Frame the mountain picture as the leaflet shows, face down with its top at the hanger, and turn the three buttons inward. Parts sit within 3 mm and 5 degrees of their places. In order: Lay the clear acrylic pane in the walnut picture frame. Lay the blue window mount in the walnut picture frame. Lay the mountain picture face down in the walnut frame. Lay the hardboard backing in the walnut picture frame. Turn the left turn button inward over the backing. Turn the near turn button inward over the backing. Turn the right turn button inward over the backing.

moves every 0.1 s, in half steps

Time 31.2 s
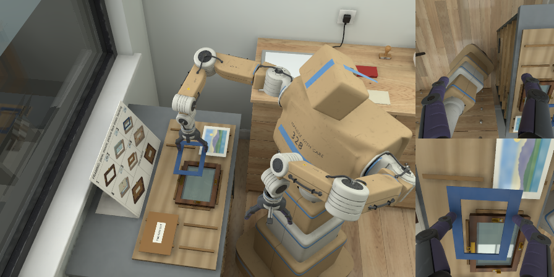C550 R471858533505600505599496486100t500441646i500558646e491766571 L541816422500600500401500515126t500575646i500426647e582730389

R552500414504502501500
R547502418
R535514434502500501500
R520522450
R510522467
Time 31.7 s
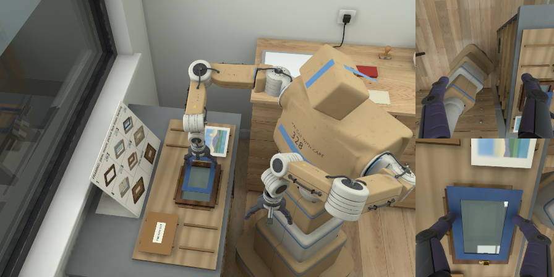C550 R481862514504600508599497485100t500441646i500558646e486766554 L541816422500600500401500515126t500575646i500426647e582730389

R503516482
R502508491
hold
hold
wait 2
R502498501
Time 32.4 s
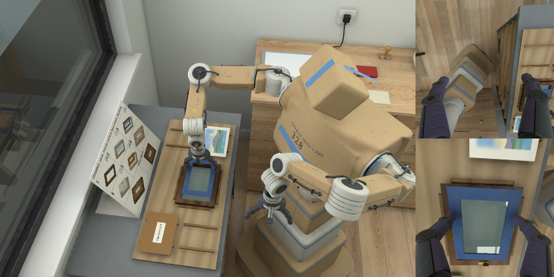C550 R481865512504600508599497485100t500441646i500558646e485768551 L541816422500600500401500515126t500575646i500426647e582730389

R500498503
hold
R502496501
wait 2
R502502491
R499506484
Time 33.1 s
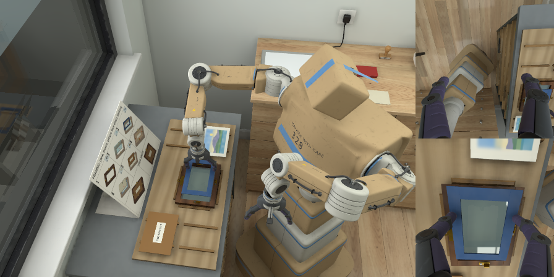C550 R481865512504600508599497485100t500441646i500558646e485768551 L541816422500600500401500515126t500575646i500426647e582730389

R500506483500498500500
R501506486
R502504491
R504502495
R501500498
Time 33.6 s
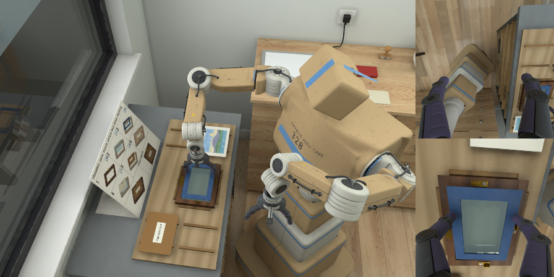C550 R480867509504600508599497486100t500441646i500558646e485770548 L541816422500600500401500515126t500575646i500426647e582730389

R498500499
R500504497498500503500
R504508498496500505500
R504510498496500505500
R504510498495500504500
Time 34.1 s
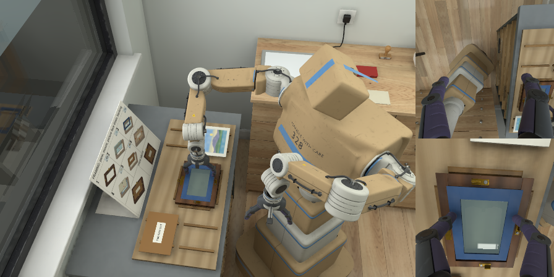C550 R480870508502600506599499486100t500441646i500558646e485771548 L541816422500600500401500515126t500575646i500426647e582730389

R504506498
R504502498
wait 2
Rt500533499i500450493
R503496500t500522502i500464500
Rt500501503i500493504
